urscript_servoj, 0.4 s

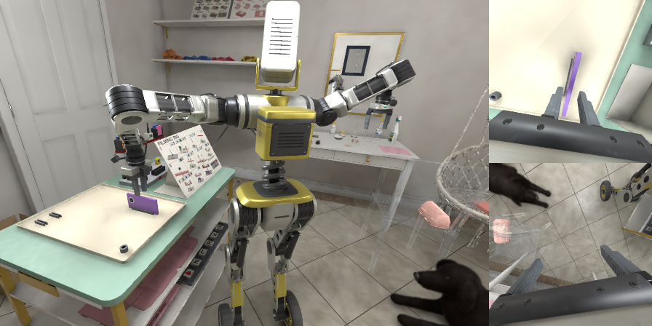R joints 30 129 -54 83 -55 79 143, 192 -649 338, 0 0 -100, 0 100 0, 110. L joints 74 128 -111 120 -98 56 49, 117 520 103, 0 0 -100, 84 -54 0, 29. Torso joints 442. Base. Camera -748 322 560, 90 -24 -37, -25 -97 4
servoj([0.5208, 2.2443, -0.9410, 1.4573, -0.9552, 1.3771, 2.4979]) # right
rq_move(0) # right
servoj([1.2923, 2.2400, -1.9386, 2.0867, -1.7149, 0.9735, 0.8607]) # left
rq_move(188) # left
set_torso([0.442])
set_base([0.000, 0.000, 0.0000])

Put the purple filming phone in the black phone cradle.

servoj([0.5208, 2.2446, -0.9415, 1.4581, -0.9552, 1.3767, 2.4980]) # right
servoj([1.2938, 2.2085, -1.9819, 2.0603, -1.7306, 0.9409, 0.8799]) # left
set_base([0.000, 0.000, -0.0003])
